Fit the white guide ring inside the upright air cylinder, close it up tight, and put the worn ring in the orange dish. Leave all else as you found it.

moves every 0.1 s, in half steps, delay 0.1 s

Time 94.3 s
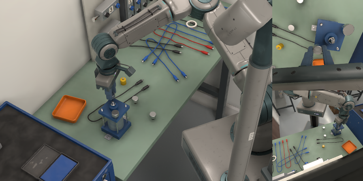C547 R463797524500600500465500406023e543723557

R502498499500600500500
R502498499500626500500
R500498500500628500500e499460474
R500500500500628500500
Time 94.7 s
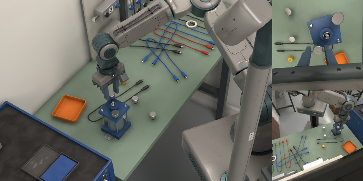C547 R463797524500600500415500447034e543716553

R500500500500628500500
R502500499500628500500e497460466
R500498500500628500500
R500500500500628500500
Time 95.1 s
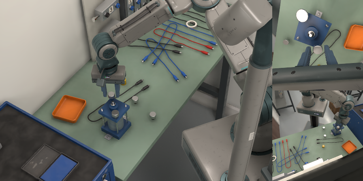C547 R463797524500600500406500533034e543708546

R500498500500628500500e493464461
R501500497499628498500
R500500500499628498500
R500500500502628499500e491468458
